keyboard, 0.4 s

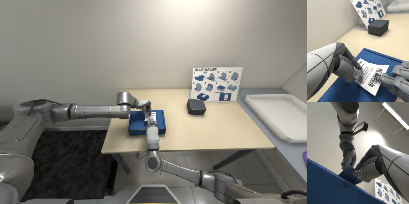R -21 550 374, -3 36 93, -1 -93 36, 0, tips 18 44 134, 18 56 135, 7 48 68, -11 46 60. L -27 571 445, 29 94 -19, -55 0 -84, 0, tips 17 -41 133, 20 -53 135, 7 -47 74, -10 -45 65. Base. Head 0 45. Camera 666, 0 71 71, 100 0 0

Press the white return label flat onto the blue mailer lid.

R> w1 L> f5 thumb 6 -29 -17 index 7 31 -20 middle 0 0 -2 ring 0 0 -1
